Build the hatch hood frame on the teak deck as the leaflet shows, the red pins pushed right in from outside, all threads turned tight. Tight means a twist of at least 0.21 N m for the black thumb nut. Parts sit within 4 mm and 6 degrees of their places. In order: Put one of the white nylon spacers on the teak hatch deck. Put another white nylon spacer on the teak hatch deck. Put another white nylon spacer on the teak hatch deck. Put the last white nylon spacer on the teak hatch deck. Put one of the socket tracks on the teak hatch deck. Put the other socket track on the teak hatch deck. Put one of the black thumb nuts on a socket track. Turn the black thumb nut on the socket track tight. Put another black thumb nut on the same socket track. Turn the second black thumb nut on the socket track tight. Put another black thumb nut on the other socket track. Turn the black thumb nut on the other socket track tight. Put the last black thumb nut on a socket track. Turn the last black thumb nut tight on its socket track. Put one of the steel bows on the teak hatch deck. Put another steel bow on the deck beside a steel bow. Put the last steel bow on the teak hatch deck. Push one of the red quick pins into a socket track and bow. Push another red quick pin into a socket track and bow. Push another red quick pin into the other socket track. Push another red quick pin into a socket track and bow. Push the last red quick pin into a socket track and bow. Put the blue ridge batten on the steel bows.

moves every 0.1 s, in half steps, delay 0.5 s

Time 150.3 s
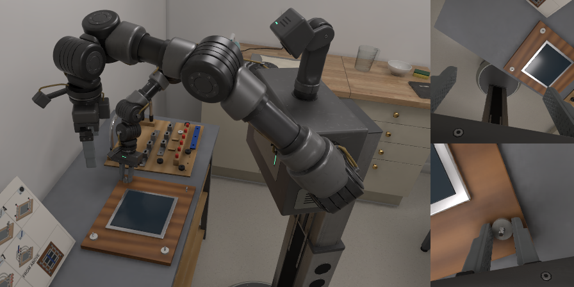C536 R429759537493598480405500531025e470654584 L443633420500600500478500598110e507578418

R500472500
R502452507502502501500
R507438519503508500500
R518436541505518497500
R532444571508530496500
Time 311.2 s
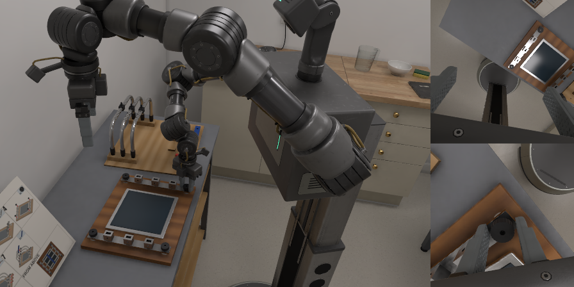C536 R491755527500600500580500441034e477663582 L443619420500600500478500598110e508564419

R443438585495486503500
R439444592495484503500
R436448593495484503500
R433452593495482503500
R433452593495482503500
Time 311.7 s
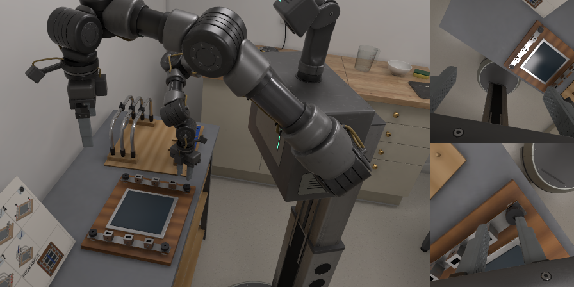C536 R486740535499600499583500445034e478646594 L443619420500600500478500598110e508564419

R432452594495484503500
R433456593493484502500
R435458594493482502500
R435458594495482503500
R434458596495482503500
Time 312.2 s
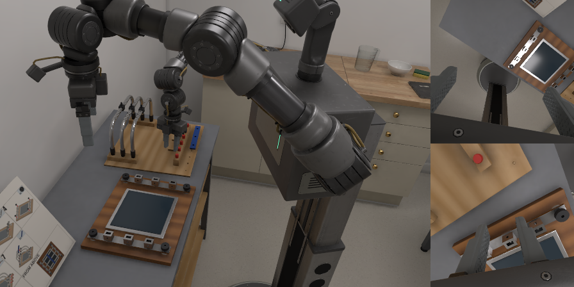C536 R469726559497600493591500458034e498633615 L443619421500600500478500598110e508564419

R434460596496482502500e484482494
R435464591496484502500
R438472584496486502500
R449488572496486502500
R462504552499490502500e453490472
